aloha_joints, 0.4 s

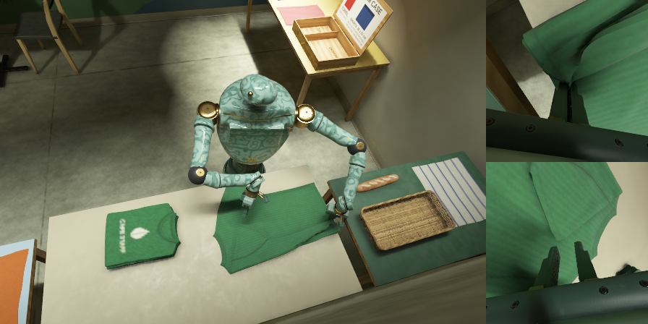R joints 86 12 -108 107 82 -114 -106, 462 -47 901, 54 -20 -82, 75 -34 57, 24. L joints 79 65 -100 84 -116 74 -22, 462 448 827, 1 0 -100, -37 -93 0, 3. Torso joints 342. Base. Camera 972 -185 2293, -51 9 -86, 4 100 8
[1.371, 1.132, -1.741, 1.459, -2.023, 1.292, -0.382, 0.02, 1.506, 0.213, -1.881, 1.875, 1.425, -1.992, -1.850, 0.22, 0.342, 0.000, 0.000, 0.000]

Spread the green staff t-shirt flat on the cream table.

[1.372, 1.142, -1.749, 1.474, -2.029, 1.294, -0.431, 0.03, 1.506, 0.213, -1.881, 1.875, 1.425, -1.992, -1.850, 0.22, 0.342, 0.000, 0.000, 0.000]
